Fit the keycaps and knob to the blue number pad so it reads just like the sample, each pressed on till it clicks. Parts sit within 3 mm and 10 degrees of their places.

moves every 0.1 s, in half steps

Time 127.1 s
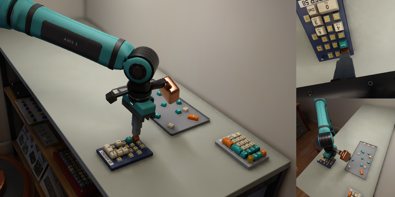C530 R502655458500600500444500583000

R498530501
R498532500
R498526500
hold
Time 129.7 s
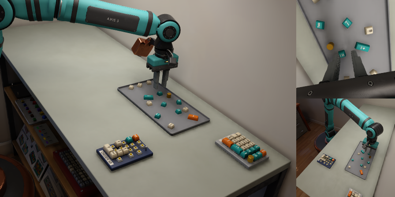C530 R523653533500600499416500445026

R504528526502486500500
hold
hold
R498498501500500500500
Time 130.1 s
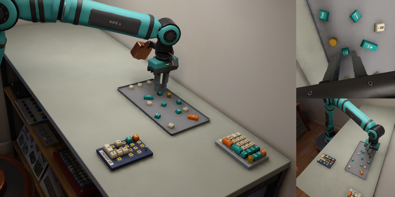C530 R524657537500600500420500440026

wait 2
R500508500
R500518498
R500526498
R498526500
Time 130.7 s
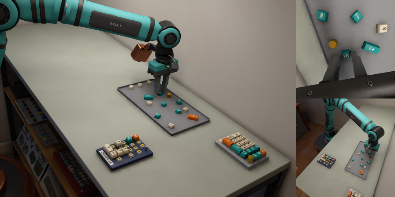C530 R524660536500600500420500440026

R498520500
R498512501
hold
R498500501500500500474
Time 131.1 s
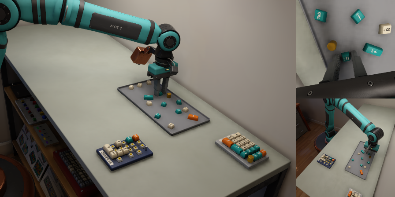C530 R524662536500600500420500440026

hold
hold
hold
R498494500
R498482500
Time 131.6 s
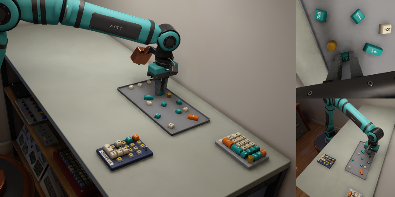C530 R524662536500600500420500440017

R497466497500502500500
R495448486500514500500
R490438471500530500500
R487438450500554498500
